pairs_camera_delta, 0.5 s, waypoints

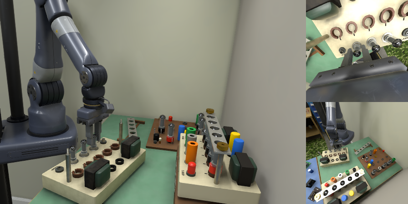R -207 130 796, -7 96 29, -43 23 -87, 29. Base. Camera 1255, 7 -96 -29

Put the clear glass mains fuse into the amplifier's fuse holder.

position x=+7 y=-30 z=-4 rotation rx=-0.4 ry=-0.2 rz=-0.5 | base forward=+0 left=+0 turn_left=+0.0
